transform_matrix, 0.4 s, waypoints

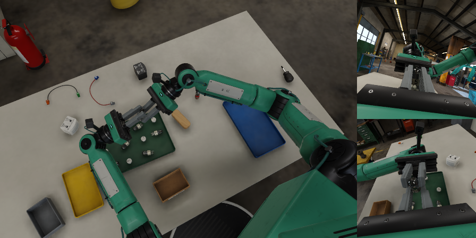R 602 -108 202, 19 85 -49, 96 -27 -11, 18. L 608 -105 239, -30 -87 38, -92 37 12, 18. Camera 276 107 1067, 24 -31 -92, -74 -67 3
right matrix: 0.227 0.955 0.188 0.602 0.448 -0.274 0.851 -0.108 0.865 -0.109 -0.490 0.202; gripper: 0.018
left matrix: 0.251 -0.920 -0.302 0.608 0.315 0.373 -0.873 -0.105 0.915 0.124 0.383 0.239; gripper: 0.018

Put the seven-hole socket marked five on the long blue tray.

right matrix: 0.219 0.956 0.196 0.603 0.427 -0.274 0.861 -0.112 0.877 -0.105 -0.469 0.213; gripper: 0.001
left matrix: 0.249 -0.921 -0.300 0.608 0.287 0.366 -0.885 -0.105 0.925 0.134 0.355 0.235; gripper: 0.000
